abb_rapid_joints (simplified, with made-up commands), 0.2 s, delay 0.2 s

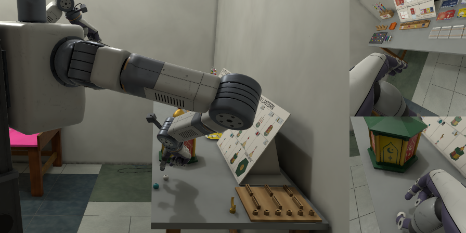R joints 71 68 -115 129 7 -38 112, 414 -179 49, 0 43 -90, 100 0 0, 19, tips 15 23 124, 15 71 125, 6 44 74, -10 41 66, -21 39 59. L joints 64 64 -24 112 71 -104 31, 503 368 404, 0 0 -100, -100 0 0, 96, tips 15 12 123, 21 -106 124, 4 -106 125, -13 -107 122, -28 -104 102. Torso joints 694. Base. Camera -420 -868 528, 75 60 -27, 63 -77 4
T_ROB_R: MoveAbsJ [71.4,68.4,-115.3,128.8,7.0,-37.6,111.8], v10, fine, tool0;
T_ROB_R: g_MoveTo 19.3;
T_ROB_R: Set_thumb [14.6,23.1,124.0];
T_ROB_R: Set_index [15.3,70.9,125.0];
T_ROB_R: Set_middle [6.1,43.8,74.2];
T_ROB_R: Set_ring [-9.8,40.6,66.0];
T_ROB_R: Set_little [-21.1,39.4,59.1];
T_ROB_L: MoveAbsJ [64.5,63.9,-23.6,111.9,70.5,-103.9,30.9], v10, fine, tool0;
T_ROB_L: g_MoveTo 96.0;
T_ROB_L: Set_thumb [15.0,12.0,123.1];
T_ROB_L: Set_index [21.1,-105.6,124.2];
T_ROB_L: Set_middle [4.0,-106.2,125.3];
T_ROB_L: Set_ring [-12.6,-106.9,121.5];
T_ROB_L: Set_little [-28.1,-104.4,102.2];
Set_torso [694.2];
Set_base [0.0,0.0,0.0];

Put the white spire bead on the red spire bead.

T_ROB_R: MoveAbsJ [68.1,67.8,-114.7,127.6,3.0,-37.8,113.6], v80, fine, tool0;
T_ROB_R: g_MoveTo 19.4;
T_ROB_R: Set_thumb [14.7,23.0,124.0];
T_ROB_R: Set_index [15.2,71.0,124.9];
T_ROB_R: Set_middle [6.0,43.5,73.5];
T_ROB_R: Set_ring [-9.8,40.6,65.5];
T_ROB_R: Set_little [-21.7,39.6,59.2];
T_ROB_L: MoveAbsJ [64.4,64.0,-23.6,111.9,70.5,-103.9,30.9], v10, fine, tool0;
